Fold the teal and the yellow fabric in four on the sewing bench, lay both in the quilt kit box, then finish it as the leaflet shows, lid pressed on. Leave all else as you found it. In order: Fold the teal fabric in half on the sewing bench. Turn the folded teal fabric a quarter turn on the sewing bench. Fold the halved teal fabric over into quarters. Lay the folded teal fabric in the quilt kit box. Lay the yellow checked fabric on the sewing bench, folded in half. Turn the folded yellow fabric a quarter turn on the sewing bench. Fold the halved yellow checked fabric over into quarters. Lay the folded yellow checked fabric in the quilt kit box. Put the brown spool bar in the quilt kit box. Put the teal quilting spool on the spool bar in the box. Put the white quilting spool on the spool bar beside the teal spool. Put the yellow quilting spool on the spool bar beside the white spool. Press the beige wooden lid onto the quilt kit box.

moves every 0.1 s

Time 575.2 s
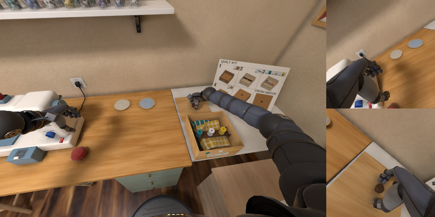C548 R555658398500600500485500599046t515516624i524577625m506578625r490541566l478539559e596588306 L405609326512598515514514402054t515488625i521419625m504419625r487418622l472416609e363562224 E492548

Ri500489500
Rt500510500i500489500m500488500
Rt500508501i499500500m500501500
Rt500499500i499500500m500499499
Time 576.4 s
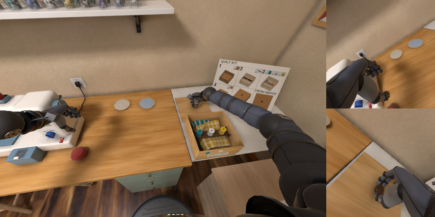C548 R555658398500600500485500599019t515530623i523564625m505564625r490540560l479540554e596588306 L405609326512598515514514402054t515488625i521419625m504419625r487418622l472416609e363562224 E492548

R500490500
R500479501r499501498l500501498
R500466502
R500457501e511481502
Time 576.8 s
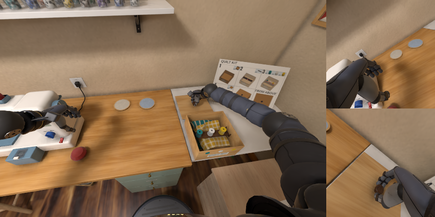C548 R555650398500600500485500599019t515530623i524564625m505564625r490541557l479541552e598585306 L405609326512598515514513402054t515488625i521419625m504419625r487418622l472416609e362562224 E492548

R500451501r500501499l500501499e511478502
R500449499e511479501
R501451493e513481498
R503458483e519483492
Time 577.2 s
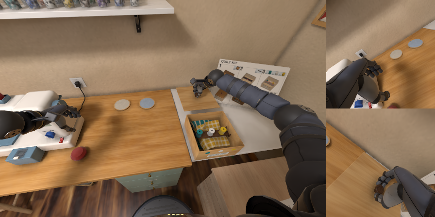C548 R555629398500600500485500599019t515530623i524564625m505564625r490542556l478542551e603576306 L405609326512598515514513402054t515488625i521419625m504419625r487418622l472416609e363562224 E492548

R506475468499500501500
R508492455
R509500449
R509501449
